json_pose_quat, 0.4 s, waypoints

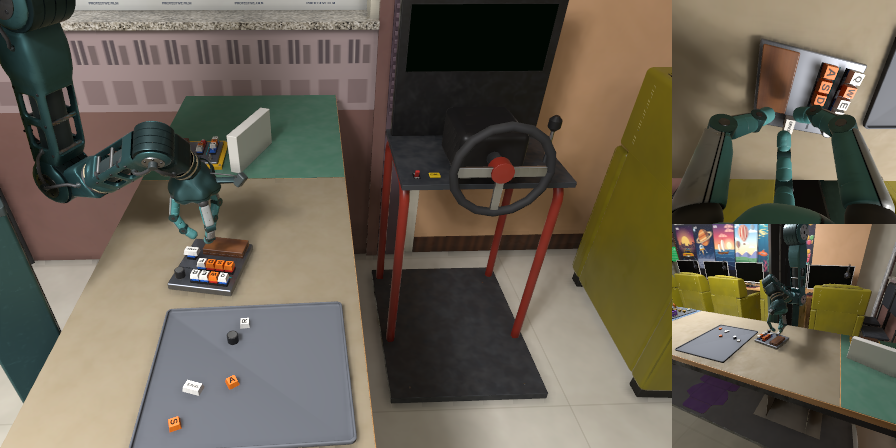R 240 -129 875, 2 -1 -100, -90 -43 -1, 27, tips 0 -22 153, 19 11 153, -19 11 153. Base. Camera -61 -949 1495, 50 64 -58, 79 -62 1
{"arm": {"position": [0.240, -0.129, 0.875], "rotation": [0.000, -0.846, 0.533, -0.012], "gripper": 0.027, "thumb": [0.000, -0.022, 0.153], "index": [0.019, 0.011, 0.153], "middle": [-0.019, 0.011, 0.153]}, "base": [0.000, 0.000, 0.000]}

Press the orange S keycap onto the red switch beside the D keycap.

{"arm": {"position": [0.204, -0.247, 0.875], "rotation": [0.000, -0.685, 0.728, -0.002], "thumb": [0.000, -0.022, 0.152], "index": [0.019, 0.010, 0.153], "middle": [-0.019, 0.010, 0.152]}, "base": [0.001, 0.000, 0.000]}
